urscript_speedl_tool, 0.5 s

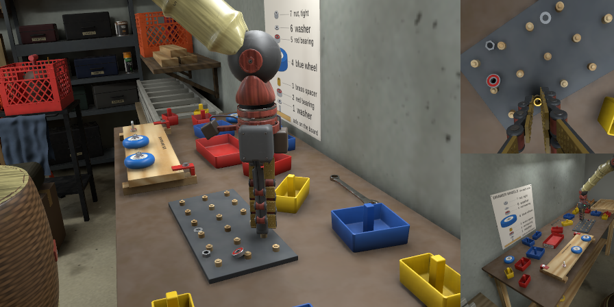R 31 347 666, 0 100 0, 18 0 98, 10. Base. Camera 387, -2 31 95, 100 7 0

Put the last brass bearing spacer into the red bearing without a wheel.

speedl(in_tool([0.052, 0.061, -0.145, 0.00, 0.00, -0.02]), a=5)
rq_move(241)
set_base([0.000, 0.000, 0.000])
